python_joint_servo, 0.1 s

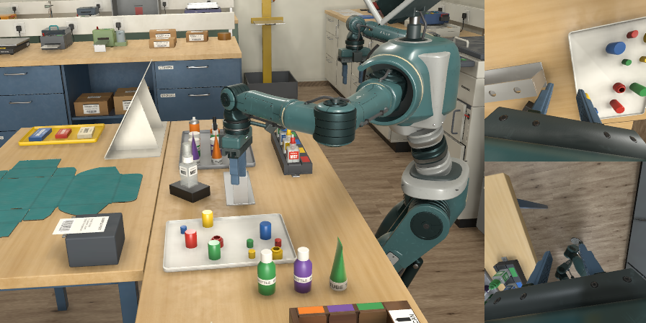R joints 130 95 -111 122 -82 107 -96, 308 -418 191, 0 0 -100, -82 -58 0, 52. L joints 99 88 -98 112 -89 91 33, 363 434 115, 0 0 -100, -16 99 0, 45. Torso joints 392. Base. Camera -236 1572 650, 43 -83 -36, -89 -45 -2
right.servo_j([2.270, 1.655, -1.942, 2.131, -1.440, 1.873, -1.678])
right.gripper.move(0.052)
left.servo_j([1.729, 1.535, -1.713, 1.955, -1.558, 1.582, 0.580])
left.gripper.move(0.045)
torso.move(0.392)
base.move(0.000, 0.000, 0.000)

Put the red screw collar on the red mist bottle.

right.servo_j([2.269, 1.654, -1.943, 2.131, -1.440, 1.873, -1.677])
left.servo_j([1.697, 1.607, -1.691, 1.834, -1.571, 1.577, 0.840])
